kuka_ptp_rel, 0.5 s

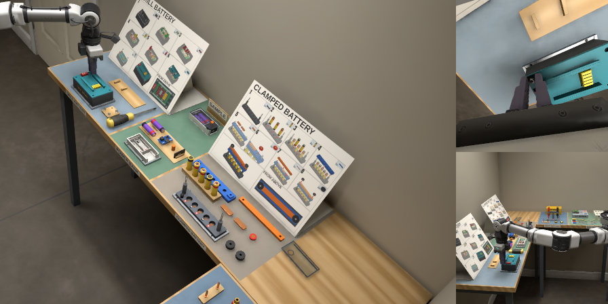R joints -44 96 88 74 -95 -93 162, 849 74 63, 0 0 -100, -21 -98 0, 13. Torso joints 567. Base. Camera 144 -1223 1111, 56 46 -69, 74 -65 17

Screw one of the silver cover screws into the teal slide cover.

PTP_REL {A1 0.15, A2 1.68, A3 0.49, A4 -0.49, A5 -1.79, A6 -0.09, A7 -18.39}
